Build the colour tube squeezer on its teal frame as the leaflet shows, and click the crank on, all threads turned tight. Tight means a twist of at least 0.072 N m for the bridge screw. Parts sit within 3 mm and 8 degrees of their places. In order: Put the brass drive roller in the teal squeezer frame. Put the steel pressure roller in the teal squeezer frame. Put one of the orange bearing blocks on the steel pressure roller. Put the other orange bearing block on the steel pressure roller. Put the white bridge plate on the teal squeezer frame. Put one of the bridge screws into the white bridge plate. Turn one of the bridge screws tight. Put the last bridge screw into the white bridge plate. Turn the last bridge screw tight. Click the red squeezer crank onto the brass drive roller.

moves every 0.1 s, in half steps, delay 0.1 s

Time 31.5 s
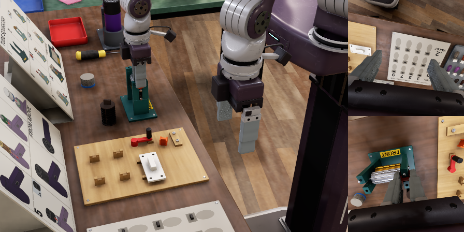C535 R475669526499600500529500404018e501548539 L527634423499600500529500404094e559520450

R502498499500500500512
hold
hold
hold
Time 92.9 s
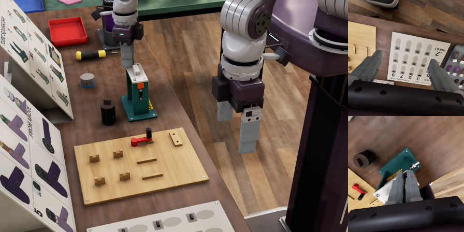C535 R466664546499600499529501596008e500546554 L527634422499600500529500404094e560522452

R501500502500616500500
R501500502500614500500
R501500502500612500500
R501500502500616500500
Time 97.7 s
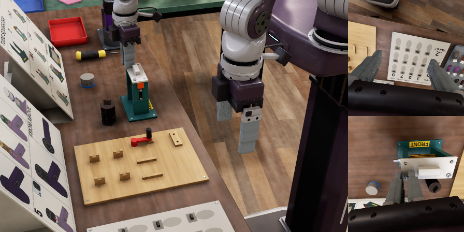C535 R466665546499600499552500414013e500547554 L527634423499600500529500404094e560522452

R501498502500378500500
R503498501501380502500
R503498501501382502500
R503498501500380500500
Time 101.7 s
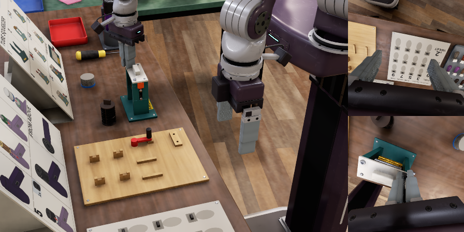C535 R466665546499600499433500574008e500547554 L527634422499600500529500404094e560522452

R501498504500526500500
hold
hold
R501498504502500499510
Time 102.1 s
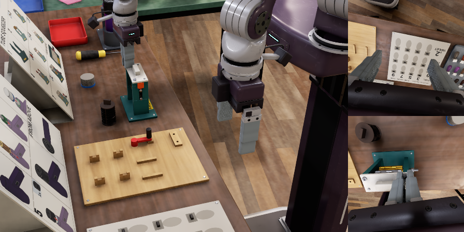C535 R466665546499600499459501591008e500547555 L527634422499600500529500404094e560522452

R501498504502500499505
hold
R503498501
hold
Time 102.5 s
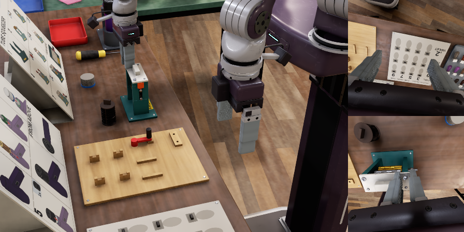C535 R466665546500600500460500592018e500547554 L527634423499600500529500404094e560522452

hold
R503498501500490500500
R503498501498450501500
R503498501498406501500
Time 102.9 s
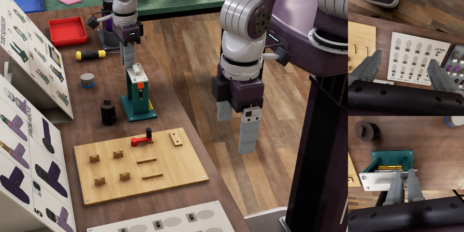C535 R466665546500600500453500588013e500547554 L527634423499600500529500404094e560522452

R501500502501384502500
R501500502501380502500
R503498501500380500500
R503498501500380500500
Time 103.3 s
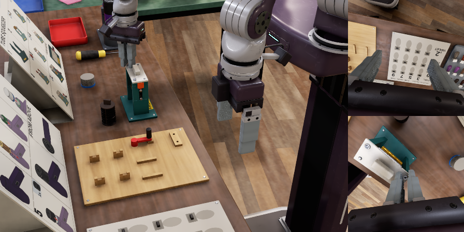C535 R466665546499600500403499523013e500547554 L527634423499600500529500404094e560522452

R503498501500380500500
R503498501500380500500
R503498501500380500500
R503498501500378500500
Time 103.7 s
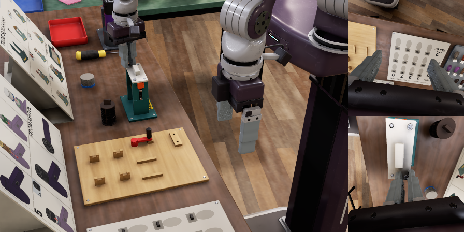C535 R466665546499600500421499439013e500547554 L527634423499600500529500404094e560522452

R501498502500380500500
R501500502500378500500
R502500499500380500500
R502498499500382500500
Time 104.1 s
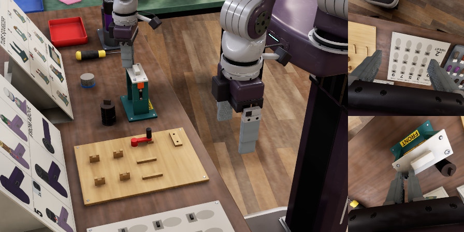C535 R466665546499600499498499400013e500547555 L527634423499600500529500404094e560522452

R501498502500380500500
R501498502500378500500
R503498501500380500500
R503498501501378502500
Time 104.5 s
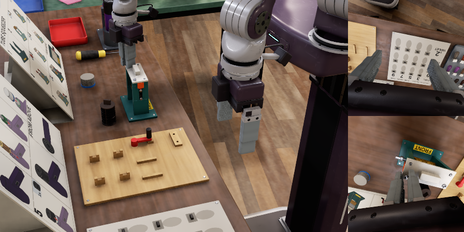C535 R466665546500600499576500435013e500547555 L527634423499600500529500404094e560522452

R503498501501378502500
R503498501500378500500
R501498502500380500500
R501500502500380500500
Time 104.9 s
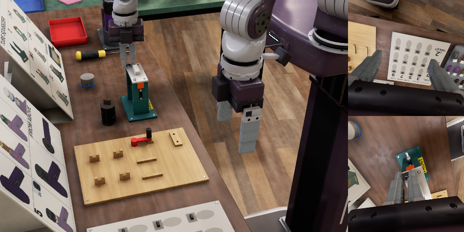C535 R466665546500600500598500520013e500547554 L527634423499600500529500404094e560522452

R503500501500380500500
R503498501501380502500
R503498501499378503500
R502498499500388500487
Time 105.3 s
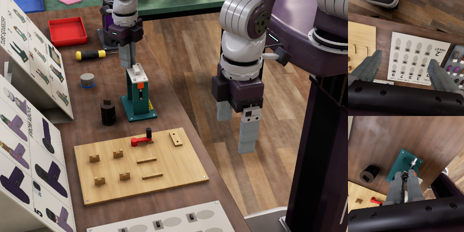C535 R466665546499600500546500589013e500547554 L527634423499600500529500404094e560522452

R500498500500430500500
R501498502500474500500
hold
R501498502500508500500
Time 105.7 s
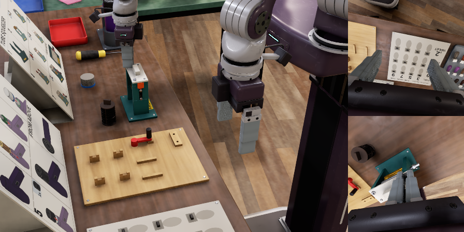C535 R466665546499600500505500600008e500547554 L527634422499600500529500404094e560522452

R501498502500550500500
R501498502500596500500
R501498502500616500500
R501498502500620500500
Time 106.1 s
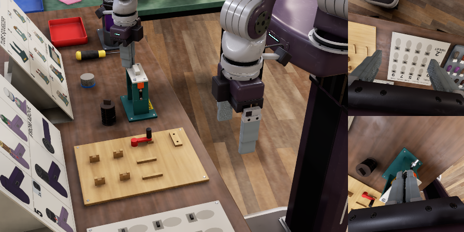C535 R466665546500600500549500587008e500547554 L527634422499600500529500404094e560522452

R501498502501622502500
R501498502500620500500
R501498502500620500500
R501498502500620500500
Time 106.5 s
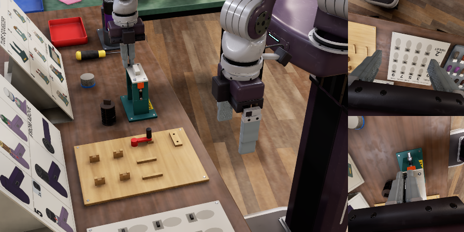C535 R466665546499600500599501515008e500547554 L527634422499600500529500404094e560522452

R501498502500620500500
R501498502500620500500
R501498502500620500500
R501498502500620500500
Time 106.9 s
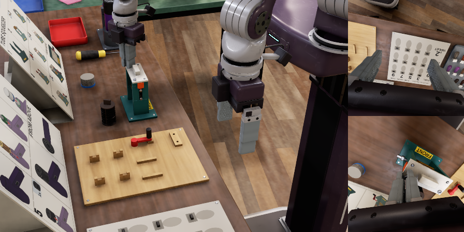C535 R466665546499600500574500433008e500547554 L527634422499600500529500404094e560522452

R501498502500622500500
R501498502500622500500
R501498502500620500500
R501498502501622502500
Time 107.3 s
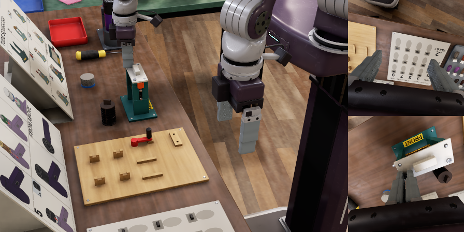C535 R466665546500600500494500400008e500547554 L527634422499600500529500404094e560522452

R501496502501622502500
R501496502498620501500
R501496502498620501500
R501496504500622500500
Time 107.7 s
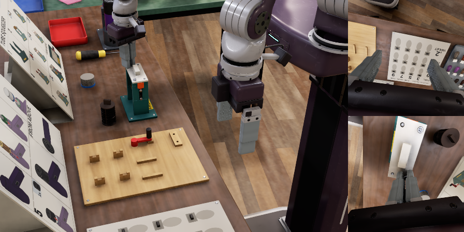C535 R466665546500600499418499443008e500547554 L527634422499600500529500404094e560522452

R501496504500620500500
R501496504501620502500
R501496504502622499500
R501496502500622500500
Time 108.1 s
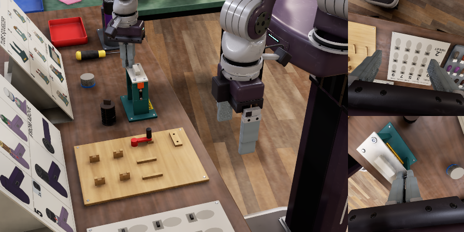C535 R466665546499600499404499528008e500547555 L527634422499600500529500404094e560522452

R501496502500620500500
R501496504501612502500
R501496504500570500500
R501496504500526500500
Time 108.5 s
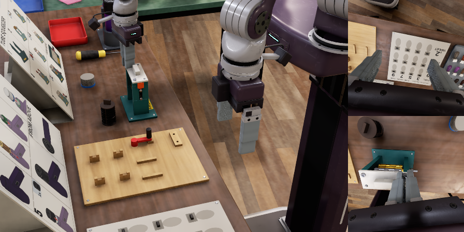C535 R466665546499600499456500590008e500547554 L527634422499600500529500404094e560522452

hold
hold
R501496502502500499510
R501496502502500499505
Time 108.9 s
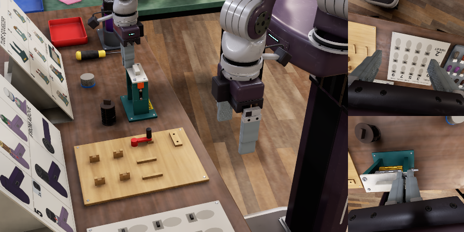C535 R466665546499600499461501592010e500547555 L527634422499600500529500404094e560522452

R503498503500490500500
R503500503500448500500
R503500501501404502500
R502498499500384500500
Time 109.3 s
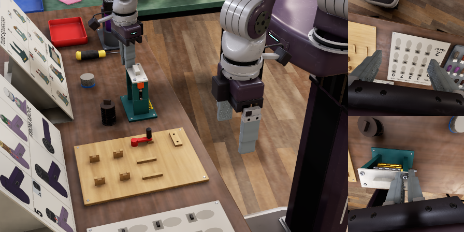C535 R466665546499600500439500579013e500547555 L527634423499600500529500404094e560522452

R503498501500380500500
R501498502500380500500
R503498501500378500500
R503498501500378500500
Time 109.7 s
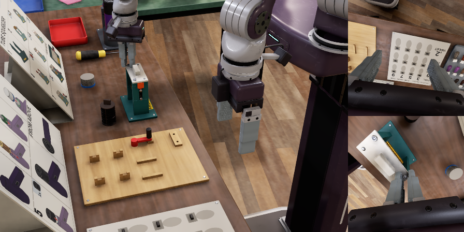C535 R466665546499600500400499503013e500547554 L527634423499600500529500404094e560522452

R503500501500380500500
R501498502500378500500
R501498502500378500500
R501498502500378500500
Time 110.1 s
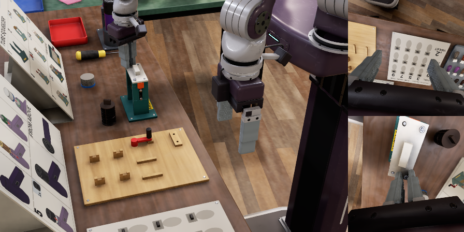C535 R466665546499600500435499424013e500547554 L527634423499600500529500404094e560522452

R503498501500378500500
R502498499500380500500
R502498499500378500500
R503500501500378500500
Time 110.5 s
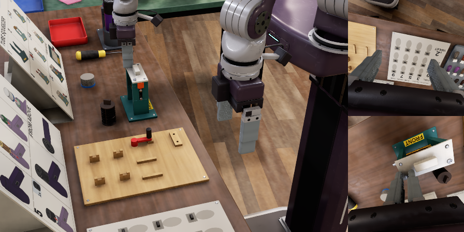C535 R466665546499600500520500402013e500547554 L527634423499600500529500404094e560522452

R501500502500380500500
R501498502500378500500
R503498501500378500500
R503498501500380500500
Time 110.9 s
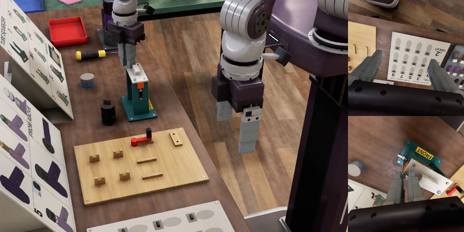C535 R466665546499600499589500454013e500547555 L527634423499600500529500404094e560522452

R503498501501380502500
R501498502501380502500
R503498501500378500500
R501498502500378500500
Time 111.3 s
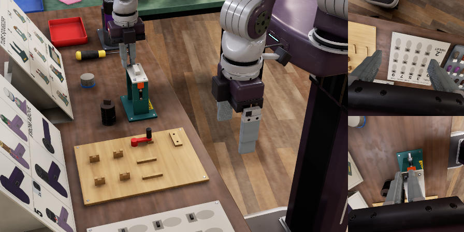C535 R466665546499600500592501540013e500547554 L527634423499600500529500404094e560522452

R501498502500378500500
R503498501500380500500
R502498499500388500487
R503500501498430501500
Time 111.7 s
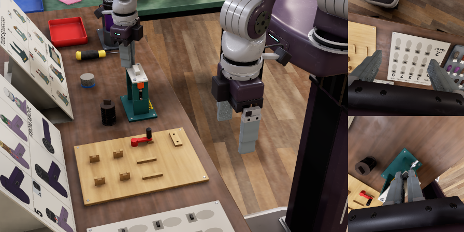C535 R466665546500600500526500597009e500547554 L527634423499600500529500404094e560522452

hold
R503500503500496500500
R503500503500508500500
R503500503500550500500
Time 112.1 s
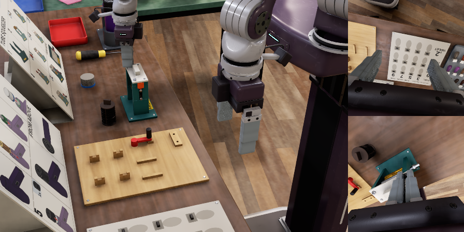C535 R466665546499600499505501600007e500547555 L527634422499600500529500404094e560522452

R503500503500596500500
R503500503502618499500
R503500501502620499500
R503500501500620500500
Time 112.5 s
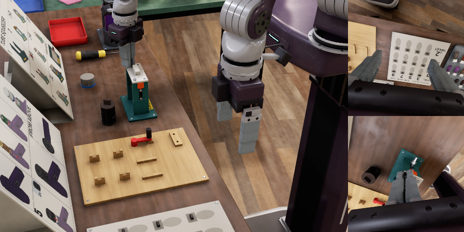C535 R466665546499600500568501574007e500547555 L527634422499600500529500404094e560522452

R503500501500622500500
R503500501500622500500
R501500502500620500500
R501500502500620500500
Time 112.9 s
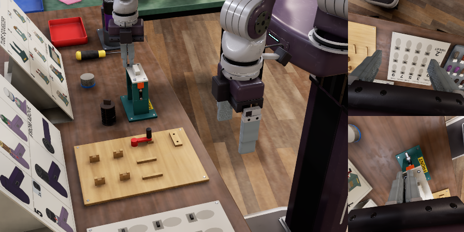C535 R466665546499600500600501494007e501547554 L527634423499600500529500404094e560522452

R500500500498622501500
R500500500498622501500
R500500500498620501500
R499500503500622500500
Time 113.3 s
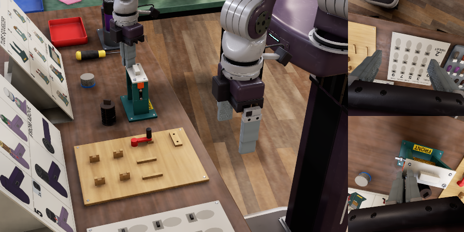C535 R466665546499600500557500418007e501547554 L527634423499600500529500404094e560522452

R499500503500620500500
R499500503500620500500
R499500503498622501500
R499500503498620501500
